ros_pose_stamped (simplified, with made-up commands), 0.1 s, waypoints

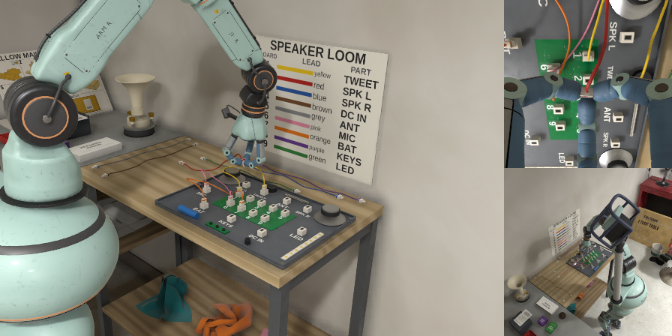R 462 -97 108, 0 18 -98, 87 -49 -9, 7, tips 0 -14 132, 10 6 132, -8 3 130. Base. Camera -412 -900 603, 69 61 -39, 67 -74 2
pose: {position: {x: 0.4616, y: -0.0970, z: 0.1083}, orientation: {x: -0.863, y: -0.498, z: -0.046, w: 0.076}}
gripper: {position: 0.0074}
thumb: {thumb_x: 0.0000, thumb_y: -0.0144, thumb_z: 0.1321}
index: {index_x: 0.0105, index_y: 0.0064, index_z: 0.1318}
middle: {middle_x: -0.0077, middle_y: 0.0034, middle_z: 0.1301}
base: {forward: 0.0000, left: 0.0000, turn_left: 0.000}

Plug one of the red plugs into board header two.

pose: {position: {x: 0.4630, y: -0.1050, z: 0.0759}, orientation: {x: -0.865, y: -0.495, z: -0.046, w: 0.070}}
gripper: {position: 0.0000}
thumb: {thumb_x: 0.0000, thumb_y: -0.0101, thumb_z: 0.1297}
index: {index_x: 0.0058, index_y: 0.0008, index_z: 0.1278}
middle: {middle_x: -0.0073, middle_y: 0.0029, middle_z: 0.1300}
base: {forward: 0.0004, left: 0.0006, turn_left: 0.000}
